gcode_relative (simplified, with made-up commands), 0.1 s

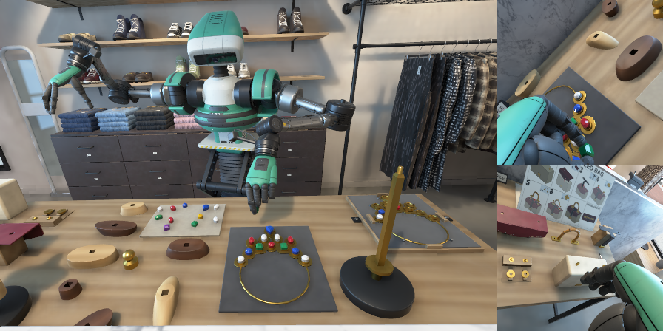R 449 -391 312, 0 0 -100, 94 -34 0, 96, tips 15 -12 123, 21 106 124, 4 106 125, -13 107 122, -28 104 102. L 528 288 71, 1 -1 -100, -100 -4 -1, 2, tips 15 -36 124, 15 -63 125, 7 -45 64, -11 -42 57, -22 -41 52. Base. Camera 1066 451 421, -88 -29 -38, -31 95 -3

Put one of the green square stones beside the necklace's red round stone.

T2 G91 G1 X-9.2 Y20.0 Z0.3 A-0.2 B0.3 C1.1 S0.0
